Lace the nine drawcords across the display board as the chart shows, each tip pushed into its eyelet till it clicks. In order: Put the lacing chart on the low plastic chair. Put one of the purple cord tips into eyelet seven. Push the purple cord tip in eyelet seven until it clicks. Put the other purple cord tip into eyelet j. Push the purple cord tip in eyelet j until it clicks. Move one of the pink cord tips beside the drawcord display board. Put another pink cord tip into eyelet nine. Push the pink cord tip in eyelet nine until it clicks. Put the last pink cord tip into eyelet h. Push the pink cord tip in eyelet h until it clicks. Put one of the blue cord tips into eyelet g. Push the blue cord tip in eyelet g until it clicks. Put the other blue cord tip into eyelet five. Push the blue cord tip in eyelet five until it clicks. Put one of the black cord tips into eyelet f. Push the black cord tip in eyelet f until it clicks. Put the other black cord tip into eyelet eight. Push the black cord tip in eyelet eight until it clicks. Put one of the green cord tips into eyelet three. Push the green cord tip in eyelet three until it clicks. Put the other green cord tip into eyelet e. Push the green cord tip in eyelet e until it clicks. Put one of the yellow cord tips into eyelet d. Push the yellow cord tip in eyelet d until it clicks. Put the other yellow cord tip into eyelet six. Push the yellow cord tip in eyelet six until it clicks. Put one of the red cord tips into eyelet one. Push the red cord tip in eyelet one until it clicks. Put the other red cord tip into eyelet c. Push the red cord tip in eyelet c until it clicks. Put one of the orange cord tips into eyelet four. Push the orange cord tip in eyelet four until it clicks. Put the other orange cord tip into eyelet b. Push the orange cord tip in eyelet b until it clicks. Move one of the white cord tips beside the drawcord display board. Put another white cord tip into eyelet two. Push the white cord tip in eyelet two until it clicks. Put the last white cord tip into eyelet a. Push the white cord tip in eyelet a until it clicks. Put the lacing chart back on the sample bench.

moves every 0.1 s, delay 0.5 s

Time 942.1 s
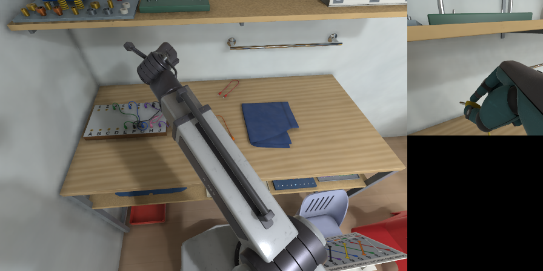C552 R453594413451567556558477578000t517540622i516562622m507533575r492530568l483531560e479577344 E495553

R465493485500494500500t501506498i501493499
R457493482500494500500t500504499i500495499m500500499r499500498
R454492481500494500500m500500501r499500500l500501502
R457492482499495501500m500500502r499500501
R474495489499497501500t501506497
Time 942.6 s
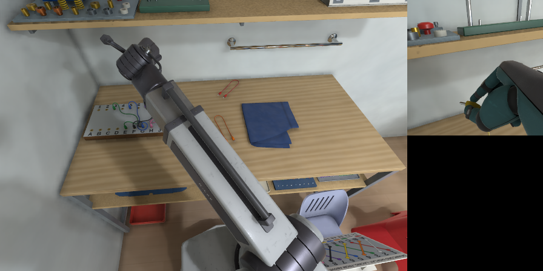C552 R439588406445568550550479584000t516540622i516562622m507533576r492530569l483531561e471572340 E495553

Rt501508497i501495499l501500501
R501500501r500500498
Rt500506498i500496499r500500499l501500501
hold
Rm500501502l501500502
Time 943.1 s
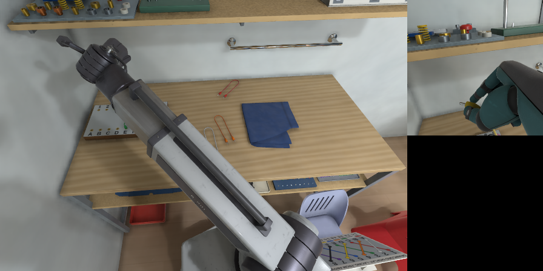C552 R417584397441568544543479588000t516539622i516562622m507533576r492530569l482531562e456568335 E495553

R502500502r500500501
R502500503
hold
hold
hold
